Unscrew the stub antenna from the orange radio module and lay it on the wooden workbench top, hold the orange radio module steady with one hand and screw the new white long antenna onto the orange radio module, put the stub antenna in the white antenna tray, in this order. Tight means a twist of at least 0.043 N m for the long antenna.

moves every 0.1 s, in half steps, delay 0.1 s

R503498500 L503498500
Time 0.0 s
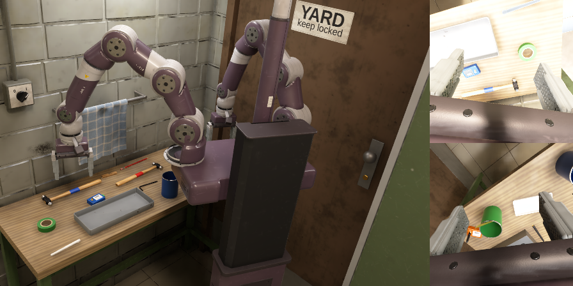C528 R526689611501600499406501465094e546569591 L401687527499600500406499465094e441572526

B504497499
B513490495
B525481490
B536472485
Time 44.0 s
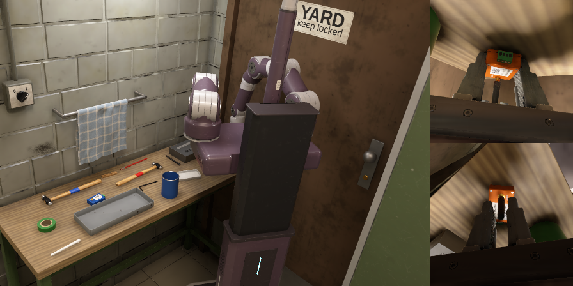C528 R547737680500600500529500404016e561616655 L540748681563577503495500600039e503647639

R501498499501582501500
R501498499500604503500
R501498499499612501500
R500498497499612501500
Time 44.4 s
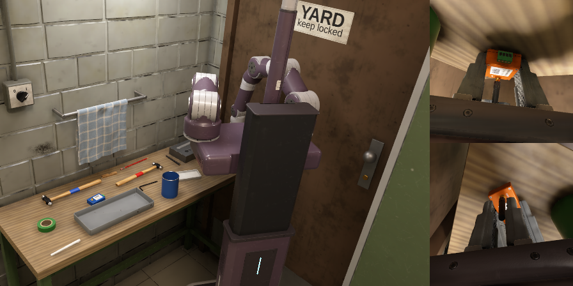C528 R548737680500600500468500405016e561616655 L540748681563577503495500600039e503647639

R499498499500610500500
R500498497500612500500
R500498497499612501500
R500498497500614503500
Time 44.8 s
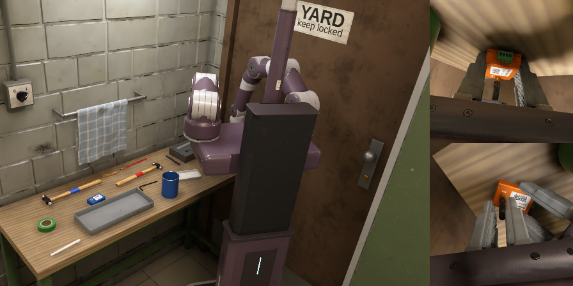C528 R547737680500600500409501459016e561616654 L540748681563577503495500600039e503647639

R501498499500612503500
R501498499499612501500
R501498499499612501500
R499498499500612500500
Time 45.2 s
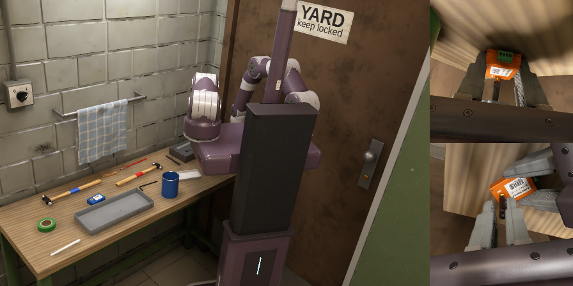C528 R548737680500600500408500539016e561616655 L540748681563577503495500600039e503647639

R499498499500612500500
R500498497501612501500
R501498499501612501500
R501498499500612503500
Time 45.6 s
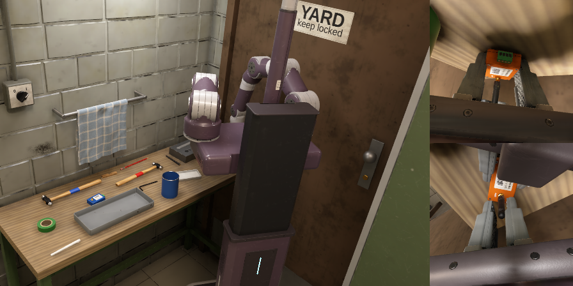C528 R547737680500600501466500594016e561616654 L540748681563577503495500600039e503647639

R500500497499612501500
R500500497499614501500
R500498497500612500500
R501498499501582501500
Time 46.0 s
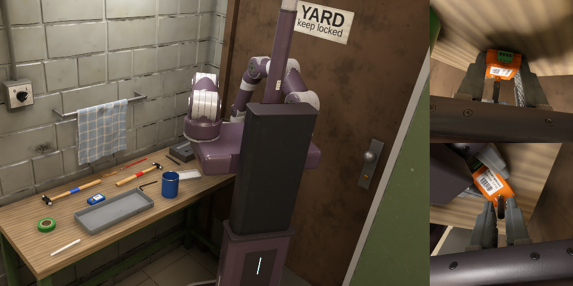C528 R547737680500600500546500589016e561617655 L540748681563577503495500600039e503647639

R500498497501540501500
R500498497500510500500
hold
R500498500500498500484
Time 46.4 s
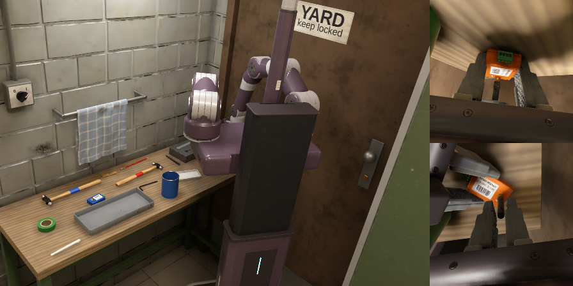C528 R547737680500600500569500573016e561616654 L540748681563577503495500600039e503647639

R500498500500492500500
R501498499500482500500
R501498499501454499500
R501498499501418499500
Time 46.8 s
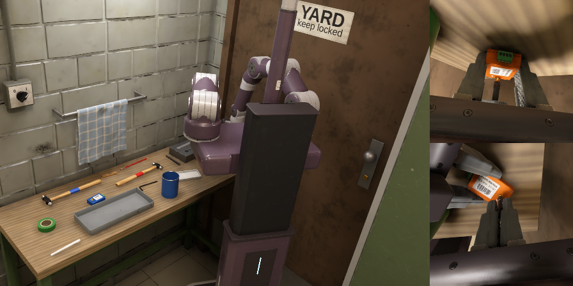C528 R547737680500600500561500579007e561616654 L540748681563577503495500600039e503647639

R501498499501396499500
R501498499501390499500
R501498499501388499500
R501498499501386499500
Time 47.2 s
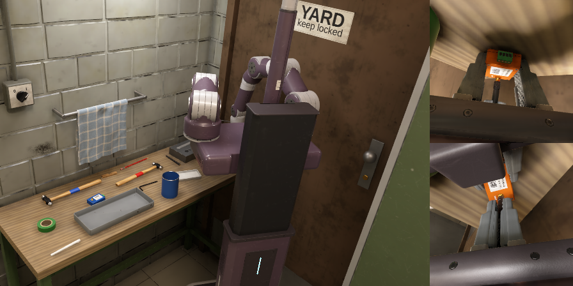C528 R547737680500600500491500600007e561616654 L540748681564577503495500600039e503647639

R501498499501386499500
R501498499500388497500
R501498499501388496500
R500498497503388497500
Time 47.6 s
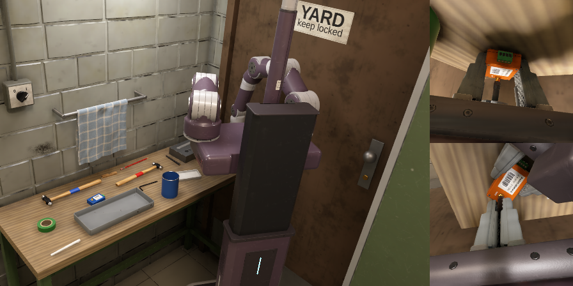C528 R547737680500600500420500560007e561616655 L540748681564577503495500600039e503647639

R500498497501388499500
R501498499501388499500
R501498499501388499500
R503498497501388499500
